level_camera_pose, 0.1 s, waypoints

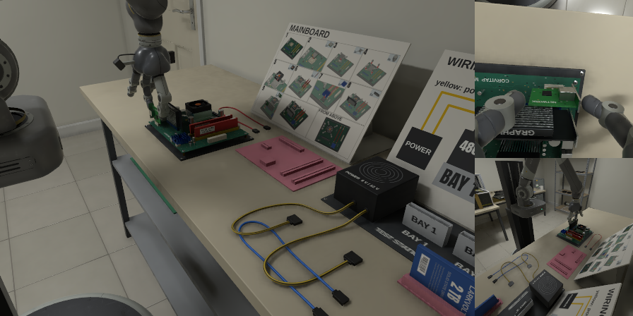R -240 362 989, -5 100 3, -55 -5 83, 65, tips 0 -45 176, 30 122 159, 0 43 178, -30 122 159. Camera 434, -1 47 88, 100 2 0
R440590497495600503445495583065t500500500i500500500m500500500r500500500

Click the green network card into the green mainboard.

R440587497495600503445495583065i500503497m500501500r500502498
